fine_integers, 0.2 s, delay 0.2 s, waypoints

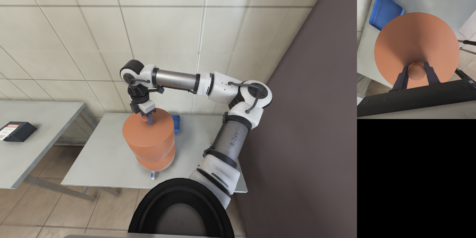R 608 161 373, 1 1 -100, -69 -73 -1, 39. Base. Head 2 48. Camera 249 3 782, 67 3 -74, 4 -100 0
60783,16070,37331,-29120,11571,-87,3927,0,0,0,376,8385

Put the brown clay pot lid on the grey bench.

60783,16070,37931,-29164,11588,-126,26,-14,-37,0,376,8297
